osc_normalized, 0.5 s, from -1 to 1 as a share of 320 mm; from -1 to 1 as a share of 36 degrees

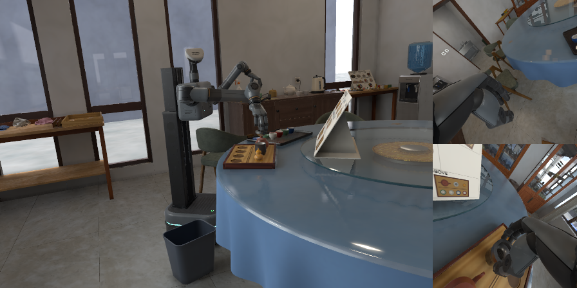R 578 -497 907, 0 0 -100, 38 -92 0, 51, tips 16 12 124, 26 79 124, 6 81 125, -13 42 57. L 375 554 1047, -1 0 -100, -99 -11 1, 22, tips 17 -28 123, 25 -66 125, 6 -66 124, -13 -40 67. Base. Camera 820 -2041 1212, -29 93 -23, 96 29 -7

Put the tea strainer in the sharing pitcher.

[-0.015, -0.072, -0.005, 0.007, -0.003, -0.022, 0.25, 0.000, 0.000, 0.000, 0.000, 0.000, 0.000, 0.000, 0.000, 0.000, 0.000, 0.000, 0.000, 0.000, 0.000, 0.000, 0.000, 0.000, 0.000, 0.53, 0.000, 0.000, 0.000, 0.000, 0.000, 0.000, 0.000, 0.000, 0.000, 0.000, 0.000, 0.000, 0.000, 0.000, 0.000]
